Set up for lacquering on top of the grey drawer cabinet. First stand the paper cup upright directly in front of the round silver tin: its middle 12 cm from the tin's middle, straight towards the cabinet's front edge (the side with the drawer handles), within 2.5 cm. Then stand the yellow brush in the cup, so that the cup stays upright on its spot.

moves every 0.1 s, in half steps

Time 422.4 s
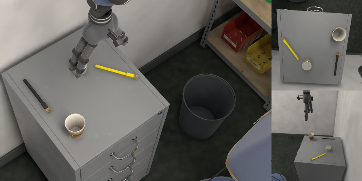C560 R498786443500600500422499437152t500408677i515590678m485590678e596677492

R501498497
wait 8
R501500497t500501500i500499500m500499500
R497508493t500509500i500491500m500491500
R491518489500504500500t500512500i500488500m500488500
R485530487497510497500t500511499i500489499m500489499
R482538484494516496500t500508499i500490499m500490499
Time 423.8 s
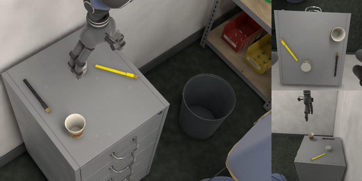C560 R496790442500600499420499440135t500420677i515578678m485578678e593681492

R481546482493522494500t500506500i500489500m500489500
R480548480490526493500t500506500i500488500m500488500
R481550482489530496500t500506500i500488500m500488500
R482550484489530496500t500507500i500488500m500488500e476560515
R483552486489530496500t500508500i500495500m500495500
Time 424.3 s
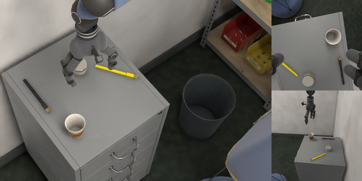C560 R490803438504599489408500462107t500431677i515560678m485560678e585696494

R484552485489528496500t500509500i500495500m500495500
R484552485488528497500t500509500i500496500m500496500
R485552487488530499500t500509500i500496500m500496500
R486554489488530499500t500505500i500493500m500493500
R488552488487530500500t500499500i500499500m500499500e499572536
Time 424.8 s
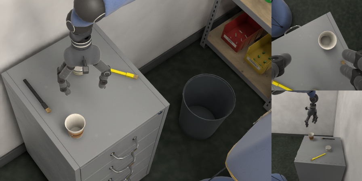C560 R486818434503597477401501488087t500443677i515553678m485553678e581714501

R488554488487530501500t500501500e501574537
R490552487487530501500t500507500i500496500m500496500e507572539
R492556486487530501500t500517499i500487499m500487499
R491554489488530503500t500501500i500501500m500501500
R492552488486530504500t500495500i500506500m500506500
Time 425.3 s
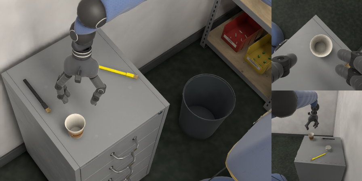C560 R482834431495594466401500517070t500453676i515545678m485545678e583734510

R494552487486528504500t500492500
R495550489491522504500
R497544488493516503500
R498534490496510502500e504534509
R499524494498506501500
